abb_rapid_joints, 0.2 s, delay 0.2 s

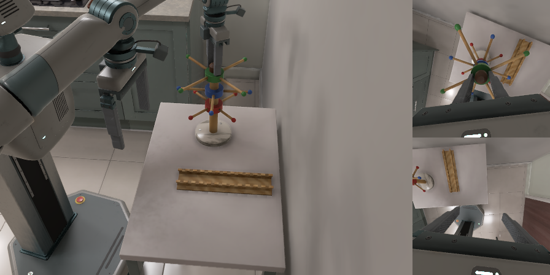R joints 133 32 -94 96 -51 105 -112, 498 -155 483, 0 0 -100, 0 -100 0, 128. L joints 119 57 -98 105 -71 102 -91, 544 357 316, 0 0 -100, 65 -76 0, 44. Torso joints 602. Base. Camera 861 -749 1082, -22 69 -69, 95 30 0
T_ROB_R: MoveAbsJ [133.2,32.4,-93.6,95.8,-51.1,105.1,-112.5], vmax, fine, tool0;
T_ROB_R: g_MoveTo 128.0;
T_ROB_L: MoveAbsJ [118.6,57.1,-97.7,104.9,-70.9,101.6,-91.1], vmax, fine, tool0;
T_ROB_L: g_MoveTo 44.4;
Set_torso [602.2];
Set_base [0.0,0.0,0.0];

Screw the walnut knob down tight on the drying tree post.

T_ROB_R: MoveAbsJ [133.2,32.4,-93.6,95.7,-51.1,105.1,-112.5], vmax, fine, tool0;
T_ROB_L: MoveAbsJ [121.9,56.8,-102.4,104.7,-69.7,99.5,-34.6], vmax, fine, tool0;
Set_base [0.1,-0.1,0.0];
